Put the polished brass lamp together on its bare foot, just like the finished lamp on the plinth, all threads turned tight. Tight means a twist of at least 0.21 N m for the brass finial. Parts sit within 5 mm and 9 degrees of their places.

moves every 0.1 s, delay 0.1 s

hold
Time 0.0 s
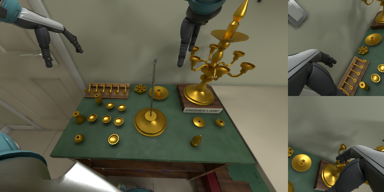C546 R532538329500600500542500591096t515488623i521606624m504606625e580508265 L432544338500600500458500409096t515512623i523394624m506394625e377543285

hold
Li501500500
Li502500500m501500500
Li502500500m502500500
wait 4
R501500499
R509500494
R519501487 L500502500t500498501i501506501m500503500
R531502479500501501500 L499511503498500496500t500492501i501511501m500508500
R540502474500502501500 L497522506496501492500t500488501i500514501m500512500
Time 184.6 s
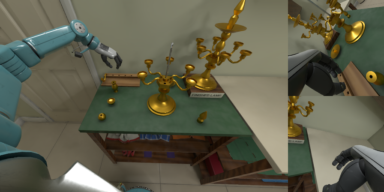C546 R614551275491599510576500565053t515513624i524580625m506580625e629530192 L455585389504595531400503504023t515472624i523433626m507434625e401542314

L459532517518500501500
L459530517519499500500
L464525514517499500500
L474518510513499501500
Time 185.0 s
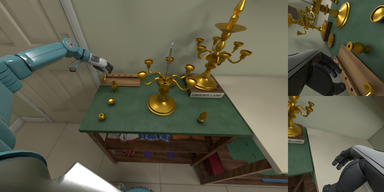C546 R614551275491599510576500565053t515513624i524580625m506580625e629530192 L439598397504584554400502505023t515472624i523433626m507434625e394547308

L486510506508499501500e496501497
hold
L499500501
L500500500501500500500
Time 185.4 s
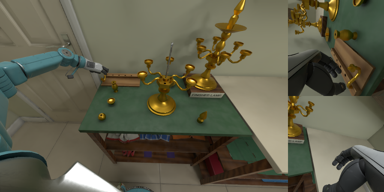C546 R614550275491599510576500565053t515513624i524580625m506580625e629530192 L431602400503577564400500504023t515472624i523433626m507434625e392549305

hold
L500500500500500500500
L500501501
L501509507
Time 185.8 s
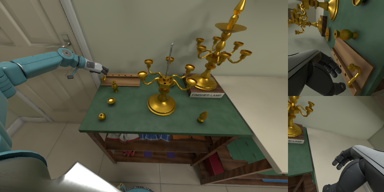C546 R614550275491599510576500565053t515513624i524580625m506580625e629530192 L431602400502576564400500504023t515472624i523433626m507434625e392549305

L501516512500501500500
L502518514
L501516513t500498501i500503500m500503500
L501514512t500497500m500501500
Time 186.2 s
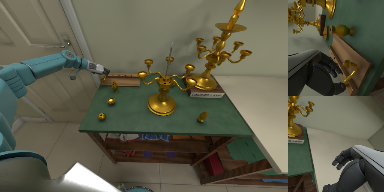C546 R614550275491599510576500565053t515513624i524580625m506580625e629530192 L431607404503577564400500505023t515472624i523433626m507434625e397552309

L501512510t501493499i500505499m500504499
L500508506t500499500i500501500m500501500
hold
hold
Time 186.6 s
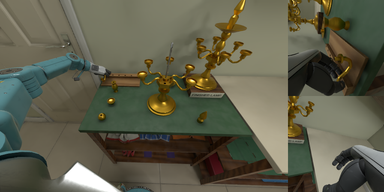C546 R614550275491599510576500565053t515513624i524580625m506580625e629530192 L432612408503577564400500505015t515468624i523438625m507437625e403556313

Lt500498500i500503500m500502500
Lt500495500i500506500m500505500
hold
Lt500495500i500506500m500505500
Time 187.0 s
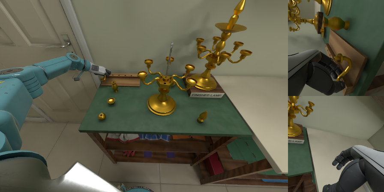C546 R614550275491599510576500565053t515513624i524580625m506580625e629530192 L432612408503577564400500505013t515467624i524439626m507439625e403556313

Lt500496500i500506500m500505500
Lt500496500i500506500m500505500
Lt500497499i500502499m500501499
Lt501492497i499503498m499502498
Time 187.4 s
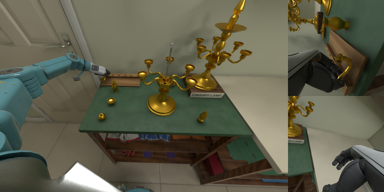C546 R614550275491599510576500565053t515513624i524580625m506580625e629530192 L432612408503576564400500505005t515464625i524445626m507443626e403556313

Lt501487495i498505497m499504497
Lt501487495m499506497
Li499507498
hold
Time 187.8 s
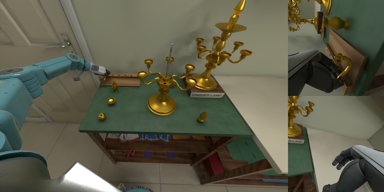C546 R614550275491599510576500565053t515513624i524580625m506580625e629530192 L431613408503576564400500504003t515462624i523445625m506443625e403556313

hold
L500490500
L500481500
L500475500
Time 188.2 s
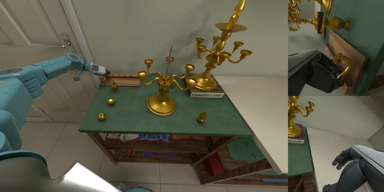C546 R614550275491599510576500565053t515513624i524580625m506580625e629530192 L432611408503577564400500505002t516462624i524446626m506443625e403555313

L503474498499500500500
L511474492498501498500
L520475485497503497500
L528473478496504497500e487484492
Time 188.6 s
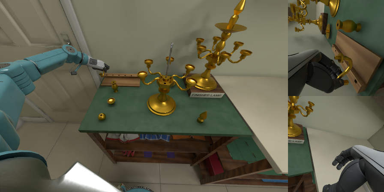C546 R614550275491599510576500565053t515513624i524580625m506580625e629530192 L433601407504577563400501505002t515462624i524446626m506443625e399551311

L534469474495504497500
L537467472495503496500
L538468472495504496500
L537468472495504496500
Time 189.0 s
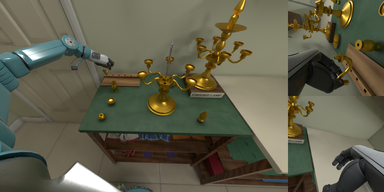C546 R614550275491599510576500565053t515513624i524580625m506580625e629530192 L447589397510581558401506510002t515462624i524446626m506443625e394544308

L537468471495503497500
L537469470496503497500
L537469470496503497500
L537469471496503497500e503489503
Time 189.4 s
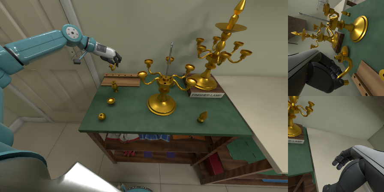C546 R614550275491599510576500565053t515513624i524580625m506580625e629530192 L463576384516583553402511513002t515462624i524446626m506443625e392541306

L538469470496503497500
L538470469496503497500
L538472468496503498500i498507497
L539473468496502498500
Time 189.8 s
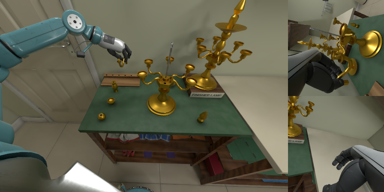C546 R614550275491599510576500565053t515513624i524580625m506580625e629530192 L478563372522585547403515517002t515462624i524446626m506443625e394537308

L540476468496502498500
L540480467496502498500e514487510
L541485465496502498500
L542495465497502498500
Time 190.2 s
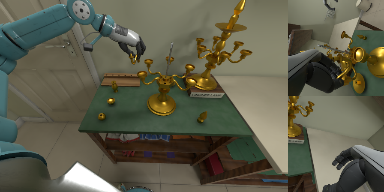C546 R614550275491599510576500565053t515513624i524580625m506580625e629530192 L495553358525587542403519518002t515462624i524447625m506443625e400533312

L543506466497502497500
L541519470497501498500
L537528474497501498500
L528528481497501498500e516502509
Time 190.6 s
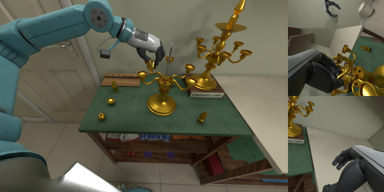C546 R614550275491599510576500565053t515513624i524580625m506580625e629530192 L513555344528588538404522519002t515462624i524447625m506443625e408531317

L519522487e511502506
L509511494499501499500
hold
L500500500
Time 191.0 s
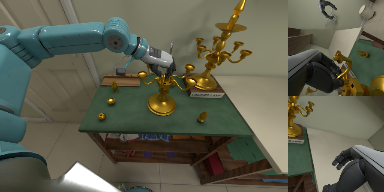C546 R614550275491599510576500565053t515513624i524580625m506580625e629530192 L522564338530589535405524520002t515462624i524447625m506443625e413532320

hold
L500500500
L500501501500499499500
L500503503500498498500
L500504504500497496500
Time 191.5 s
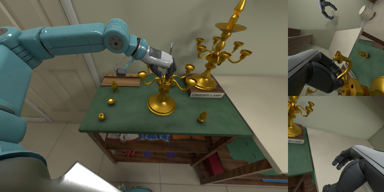C546 R614550275491599510576500565053t515513624i524580625m506580625e629530192 L522565338531589535405525520002t515462624i524447625m506443625e413532320

L500505505499496495500
L500505504499497496500
L500506502
L500505501
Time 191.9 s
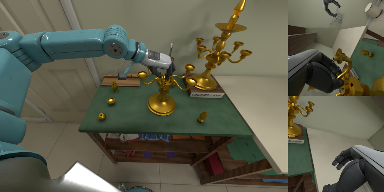C546 R614550275491599510576500565053t515513624i524580625m506580625e629530192 L522567340534587536406531515002t515462624i524447625m506443625e412535320

L499505500
L499504500
L500503500
L500502500
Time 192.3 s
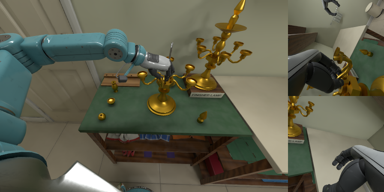C546 R614550275491599510576500565053t515513624i524580625m506580625e629530192 L522569340534587536406531515002t515462624i524447625m506443625e412536320

L499501500
L498501500501499500500
L498500500
L499501500503500500500
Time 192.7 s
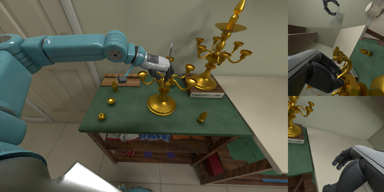C546 R614550275491599510576500565053t515513624i524580625m506580625e629530192 L521569341534587536406531515002t515462624i524447625m506443625e411536319

L500501500504500500500
L501502499505500501500
L501502498507500502500
L502503497508500504500
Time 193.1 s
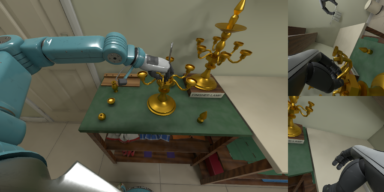C546 R614550275491599510576500565053t515513624i524580625m506580625e629530192 L521570341534585541406530516002t515462624i524447625m506443625e411536319

L503502496509499505500
L502502497507499504500
hold
hold
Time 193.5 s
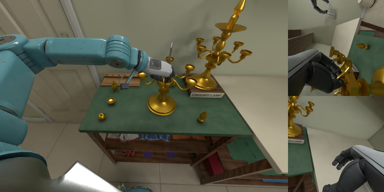C546 R614550275491599510576500565053t515513624i524580625m506580625e629530192 L522571340529581551404522518002t515462624i524447625m506443625e413536320

L500500499
hold
L501500499500500501500
L502502498504501504500
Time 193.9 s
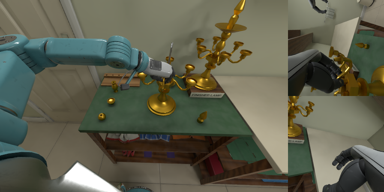C546 R614550275491599510576500565053t515513624i524580625m506580625e629530192 L522571340528581551404522518002t515462624i524447625m506443625e413536321

L503505496507501507500
L503507496506500507500
L503507498504500506500
L502506499502500505500
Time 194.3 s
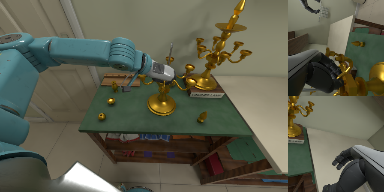C546 R614550275491599510576500565053t515513624i524580625m506580625e629530192 L523573339523579557403513520002t515462624i524447625m506444625e417536322

L501504499
L500502499500500501500
L500501500500501501500
L499500500500503501500
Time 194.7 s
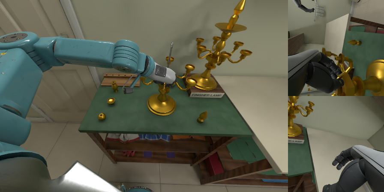C546 R614550275491599510576500565053t515513624i524580625m506580625e629530192 L523574338519579558402509520002t515462624i524447625m506444624e419535323

L497500501499506500500
L494500501499510500500e488495495
L492500502500514500500e488495494
L492500503500515500500t500489496i498508497m500505498e487496494
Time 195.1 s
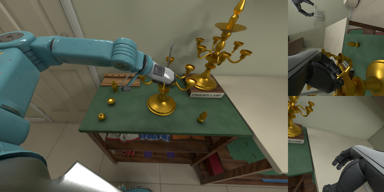C546 R614550275491599510576500565053t515513624i524580625m506580625e629530192 L522575339524579556405508529002t515462624i524446625m506443625e417534322

L493500503500515500500e490497495
L494500503500512500500
L496500502500509500500
L498500501
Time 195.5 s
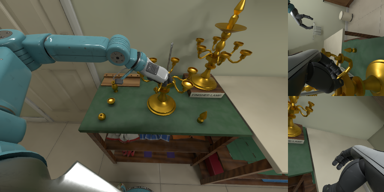C546 R614550275491599510576500565053t515513624i524580625m506580625e629530192 L520575340535579551412508547002t515462624i523446625m506443625e413533320

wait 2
L499500500500500500500t501491498i499505498m500504499
Lt500497499i500502499m500501499
Lt500501500i500499500m500499500
Lt500501500i500499500m500499500
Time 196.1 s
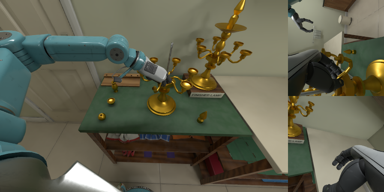C546 R614550275491599510576500565053t515513624i524580625m506580625e629530192 L520575340537579549414508551003t515463624i524446625m506443625e412534320

Lt500502500i499499500m500498500
Lt500502500i500498500m500498500
Lt500506500i500493500m500494500
Lt500507500i500487499m500492500
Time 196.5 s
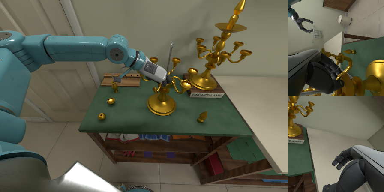C546 R614550275491599510576500565053t515513624i524580625m506580625e629530192 L520575340537579549414508551008t514465624i523444626m506441625e412534320

Li500491499m500495500
Lt501504500i500496500
L500498499
L496491495
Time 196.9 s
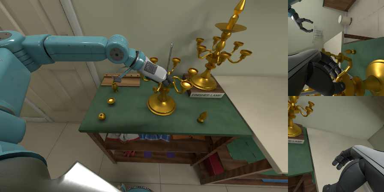C546 R614550275491599510576500565053t515513624i524580625m506580625e629530192 L520575340537579549414508551023t515471624i524433625m506434625e412534320

L492483490
L490478487m500499500
L489478487498500501500t500504500i500497500m500496500
L487476493495500503500t500509500i500491500m500491500
